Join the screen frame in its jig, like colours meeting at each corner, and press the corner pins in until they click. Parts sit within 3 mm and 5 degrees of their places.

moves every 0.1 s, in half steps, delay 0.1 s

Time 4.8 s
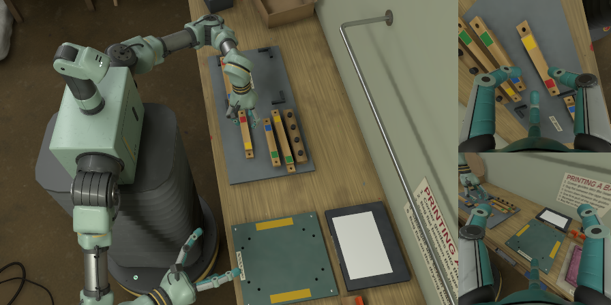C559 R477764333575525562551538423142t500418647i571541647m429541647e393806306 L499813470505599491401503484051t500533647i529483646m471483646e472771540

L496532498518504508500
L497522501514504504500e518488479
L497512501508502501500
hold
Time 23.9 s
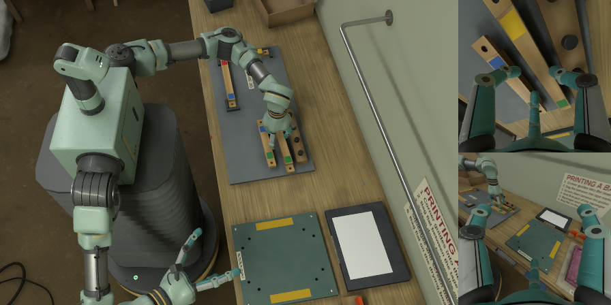C559 R477764333575525562551538423142t500418647i571541647m429541647e393806306 L524826461500600500599500517054t500536647i530483647m470483647e485767520

hold
hold
L505496502t500499500i497501500m504501500
L514494504t500497499i495502499m505502499
L517498505t500494499i492504498m508504498
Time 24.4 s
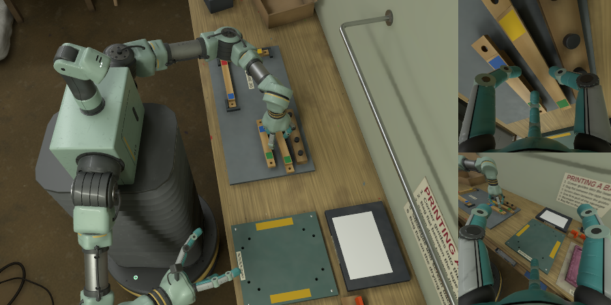C559 R477764333575525562551538423142t500418647i571541647m429541647e393806306 L524826461500600500599500517051t500535646i529484647m472483647e485767520

L514502504t500494499i493504498m507504498
L507508503t500494499i493504498m507504498
L499510502t500500501i503498501m497498501
L495510502i505497502
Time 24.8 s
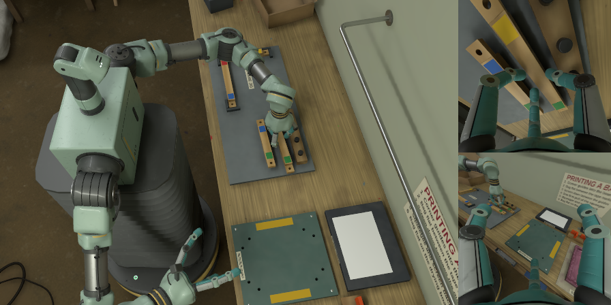C559 R477764333575525562551538423142t500418647i571541647m429541647e393806306 L527827462500600500599500517035t500528645i521488645m479488645e485767519

L493508501
L493508501m497499501
L497508503
L497506501
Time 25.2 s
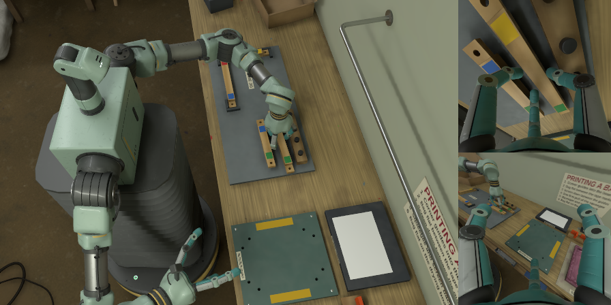C559 R477764333575525562551538423142t500418647i571541647m429541647e393806306 L526828462500600500599500517045t500531647i526485646m474485646e485768519

hold
hold
hold
Lt500496500i497502500m504502500
Lt500488500i490506500m510506500
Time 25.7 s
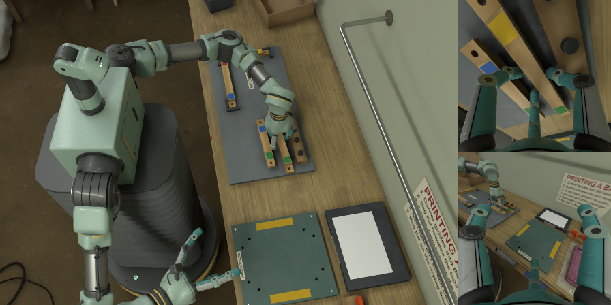C559 R477764333575525562551538423142t500418647i571541647m429541647e393806306 L526829462500600500599500517044t500530647i526485647m474485647e485769519

Lt500496499i496503499m505503499
Lt500494497i492505496m508505496
Lt500490494i488509492m512508492
Lt500488494i488509493
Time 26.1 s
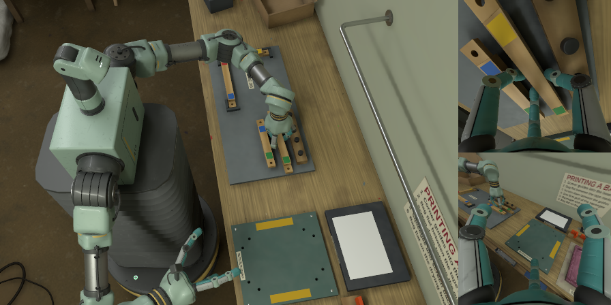C559 R477764333575525562551538423142t500418647i571541647m429541647e393806306 L526829462500600500599500517029t500526646i517488644m483488644e485769519

L498496504t500485494i490509495m510509495
L498486504t500484494i496508498m504509498
L498472504i499509499m501509499
L497448501t500485495m501510499
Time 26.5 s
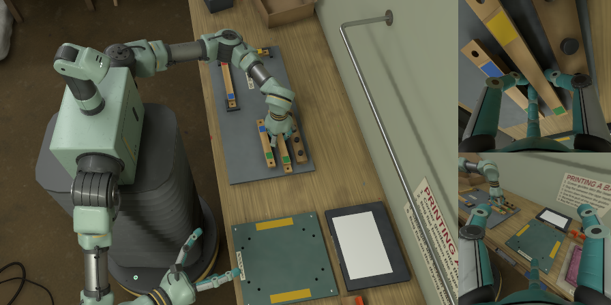C559 R477764333575525562551538423142t500418647i571541647m429541647e393806306 L526828462500600500599500517023t500526646i512489643m488489643e485768519

L498428505499500497500i499510498m501511497
L495414522495500487500
L493410545489500471500i500510498m500511497
L490420583483500453500
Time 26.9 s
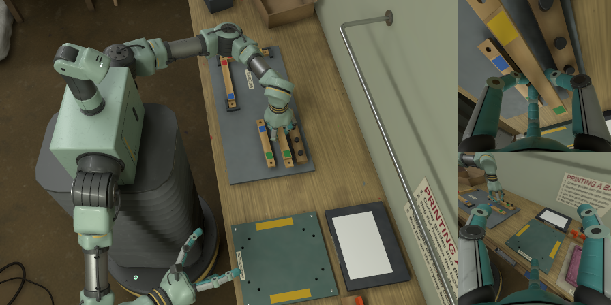C559 R477764333575525562551538423142t500418647i571541647m429541647e393806306 L526817464505600498598495517023t500527647i512490643m488490643e484762524

L488434613481500439500t500484493i502510499m499511498
L486452636485500434500
L484464646491500437500i503510499m498511498
L485476649500500450500
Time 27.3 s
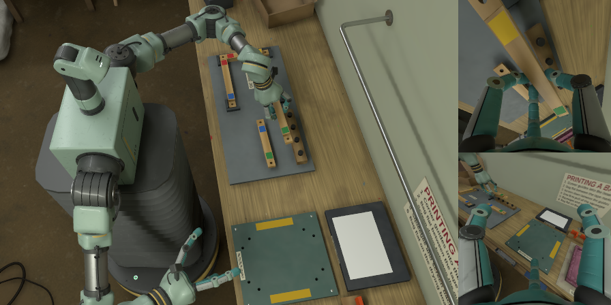C559 R477764333575525562551538423142t500418647i571541647m429541647e393806306 L525809479533594491593469518023t500527647i513490643m487490643e473763542

L486484647507498464500
L490494648513498480500
L492500647516496494500
L492510647518496514500
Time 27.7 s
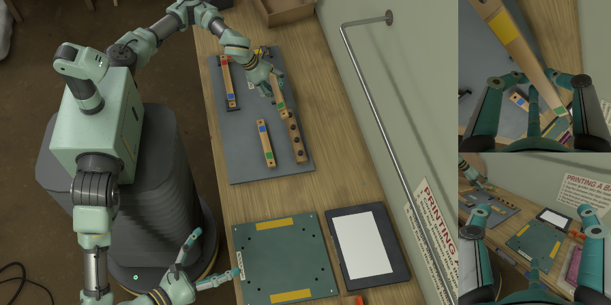C559 R477764333575525562551538423142t500418647i571541647m429541647e393806306 L524807505551586495585450517023t500527647i513490643m487491643e450762562

L494516648515498531500
L498528645511498549500t500483492i503511498m497511498
L498540639507500560500
L499550617502500560500
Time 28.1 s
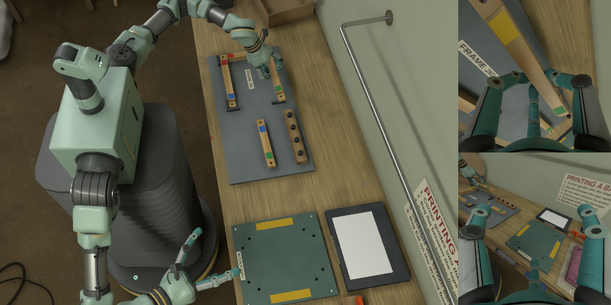C559 R477764333575525562551538423142t500418647i571541647m429541647e393806306 L523811528532595502593468515023t500527646i513491643m487491643e445758565

L497554591499502552500
L498552558497502538500
L496546533498500525500
L497530516
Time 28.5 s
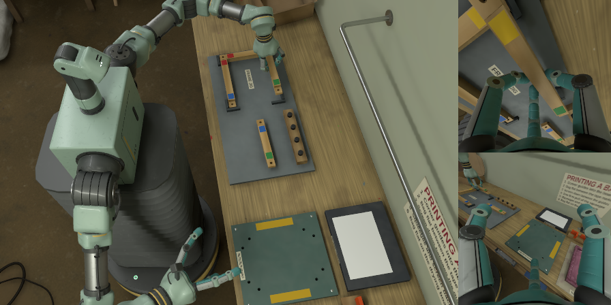C559 R477764333575525562551538423142t500418647i571541647m429541647e393806306 L522820540508600500599492515023t500527646i513491643m487491643e450759562

hold
hold
hold
hold
hold
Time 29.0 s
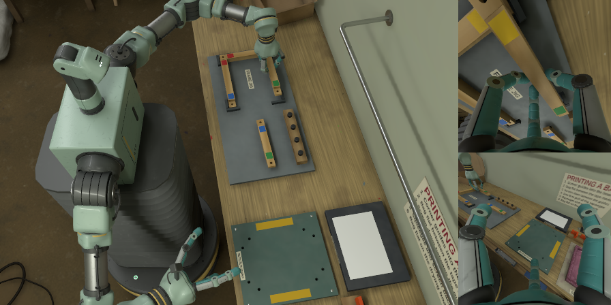C559 R477764333575525562551538423142t500418647i571541647m429541647e393806306 L522822541506600500599494515023t500527646i513491643m487491643e451759561

hold
L499496497
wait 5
L500502496499502502500
L502506495500502504500
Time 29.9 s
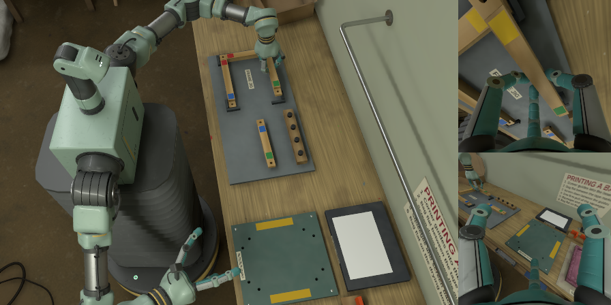C559 R477764333575525562551538423142t500418647i571541647m429541647e393806306 L522822540506600500599494515023t500527646i513491643m487491643e451759561

L502512495
L501516498
L498520499
L497522501
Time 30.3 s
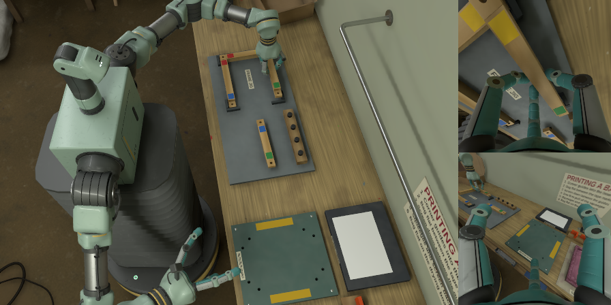C559 R477764333575525562551538423142t500418647i571541647m429541647e393806306 L523824540504600500599496514023t500527646i513491643m487491643e453761560

L497522501
L497520501
L497516501
L496514500
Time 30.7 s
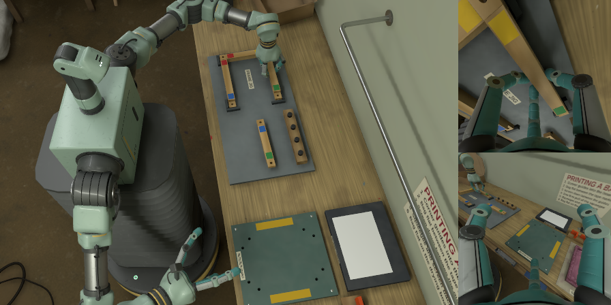C559 R477764333575525562551538423142t500418647i571541647m429541647e393806306 L523828540504600500599496514023t500527646i513491643m487491643e453762560

hold
hold
hold
hold
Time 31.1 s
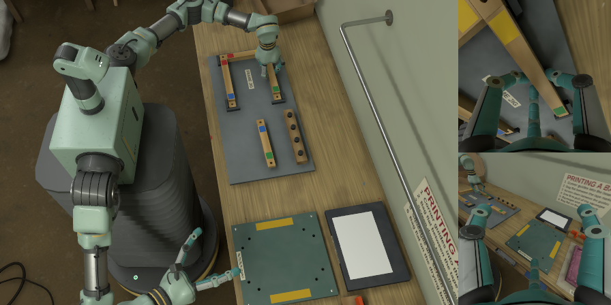C559 R477764333575525562551538423142t500418647i571541647m429541647e393806306 L522830540504600500599496514024t500527646i513490643m487490643e453763560

Lt500486495i500504500m500504500
Lt500495499i501503500m499503500
Lt500501500i501500500m499500500
Lt500502500i502500500m498500500
Lt500503500i504499500m496499500
Lt500504499i505498500m495498500
Lt500506500i512495502m488495502
Lt500503500i511495502m489495502
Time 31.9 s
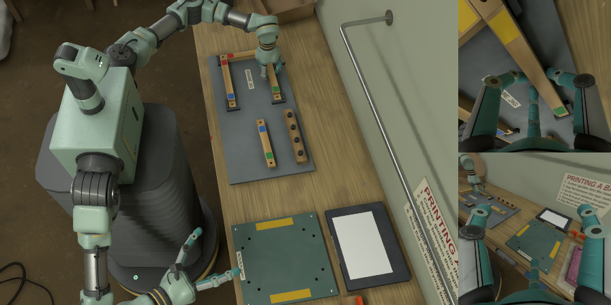C559 R477764333575525562551538423142t500418647i571541647m429541647e393806306 L522830540504600500599496514033t500532646i517489644m483489643e453763560

Lt500500501i509496502m491496502
Lt500498500
Li503499501m497499501
hold
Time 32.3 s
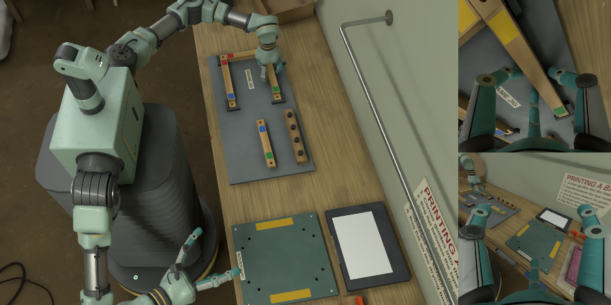C559 R477764333575525562551538423142t500418647i571541647m429541647e393806306 L522830540504600500599496514049t500533646i528484646m472484646e453763560

hold
L500488500
L502474501
L502454501
L500436496499500497500
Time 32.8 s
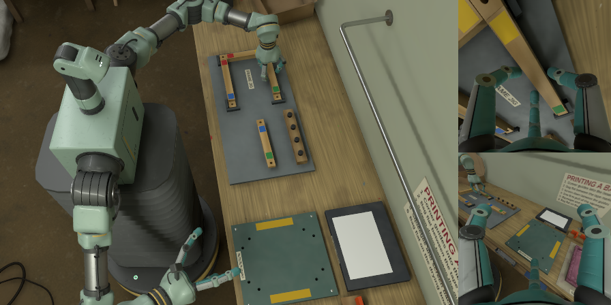C559 R477764333575525562551538423142t500418647i571541647m429541647e393806306 L523827540504600500599496514049t500533646i528484646m472484646e453762560

L493426475502500486500
L488424449502498470500
L481436413503498453500
L478448386500500439500
